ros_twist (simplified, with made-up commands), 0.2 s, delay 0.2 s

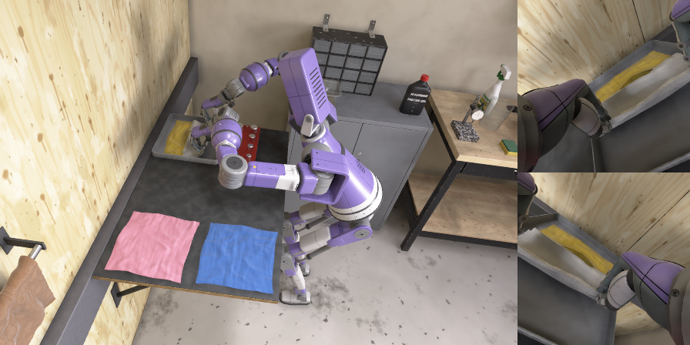R 566 -247 953, 9 0 -100, 100 -2 9, 0, tips 15 33 123, 20 47 124, 5 49 124, -12 47 121. L 570 -55 953, 9 0 -100, -100 2 -9, 0, tips 15 -32 124, 20 -45 124, 5 -44 124, -12 -47 121. Base. Camera 313 1155 1980, -1 -73 -69, -99 -7 9

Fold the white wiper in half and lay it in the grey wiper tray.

right_twist: {linear: {x: -0.044, y: 0.001, z: -0.033}, angular: {x: 0.00, y: 0.00, z: 0.00}}
right_gripper: {position: 0.000}
right_thumb: {thumb_x: 0.000, thumb_y: 0.000, thumb_z: 0.000}
right_index: {index_x: 0.000, index_y: 0.000, index_z: 0.000}
right_middle: {middle_x: 0.000, middle_y: 0.000, middle_z: 0.000}
right_ring: {ring_x: 0.000, ring_y: 0.000, ring_z: 0.000}
left_twist: {linear: {x: -0.043, y: -0.001, z: -0.035}, angular: {x: 0.00, y: 0.00, z: 0.00}}
left_gripper: {position: 0.000}
left_thumb: {thumb_x: 0.000, thumb_y: 0.000, thumb_z: 0.000}
left_index: {index_x: 0.000, index_y: 0.000, index_z: 0.000}
left_middle: {middle_x: 0.000, middle_y: 0.000, middle_z: 0.000}
left_ring: {ring_x: 0.000, ring_y: 0.000, ring_z: 0.000}
cmd_vel: {linear: {x: 0.000, y: 0.000}, angular: {z: 0.00}}
